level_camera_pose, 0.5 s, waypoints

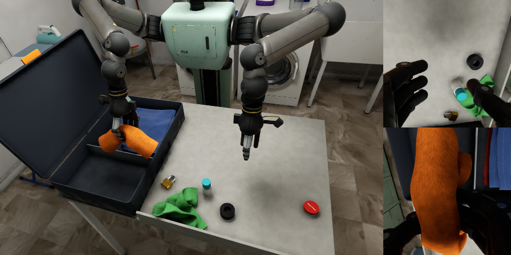R -305 603 610, -8 97 -24, 29 25 92, 27, tips 0 -28 144, 23 17 147, 0 17 146, -23 17 146. L 126 644 529, -5 98 -19, -31 -19 -93, 52, tips 0 36 145, 23 -34 146, 0 -34 146, -23 -34 146. Base. Camera 853, -7 70 71, 99 10 0
R424651403492597476529525592027t500500500i500500500m500500500r500500500 L531661382495598481469481407052t500500500i500500500m500500500r500500500 B500500500

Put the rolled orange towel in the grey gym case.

R425650402492597476529525592026i500499499m500499499 L533661382495598481470481407052r500499500 B501491500
